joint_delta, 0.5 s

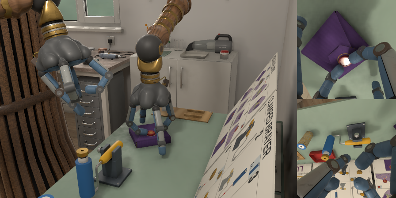R joints 78 71 -100 141 52 -93 20, 526 -316 203, 33 -6 -94, 72 66 21, 15, tips 0 0 179, 34 0 133, 0 34 132, -34 0 132. L joints 14 81 -115 96 77 -67 -49, 585 -59 30, 0 0 -100, 71 70 0, 22, tips 0 20 163, 116 0 177, 0 -22 163, -116 0 177. Torso joints 415. Base. Camera 1005 -828 475, -46 82 -35, 88 48 -2

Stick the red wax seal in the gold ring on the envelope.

R500500500501500500500499t500500500i500500500m500500500r500500500 L500501501502502499500485t500497498i503500498m499506497r498500499 B500500500
